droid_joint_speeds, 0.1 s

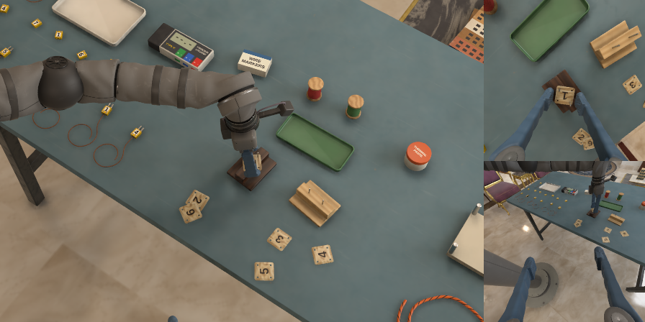R joints 11 51 14 140 -116 109 -57, 365 -210 267, 25 70 -67, 96 -29 6, 124. L joints 73 10 -71 40 -141 95 -19, 728 128 45, 12 -7 -99, -32 -95 3, 47. Camera 366 -640 1575, 20 44 -88, 92 -39 1

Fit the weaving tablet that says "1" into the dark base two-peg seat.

[0.00, 0.00, 0.00, 0.00, 0.00, 0.00, 0.00, 0.00, 0.06, 0.11, -0.01, 0.25, -0.03, 0.11, 0.13, 0.62]
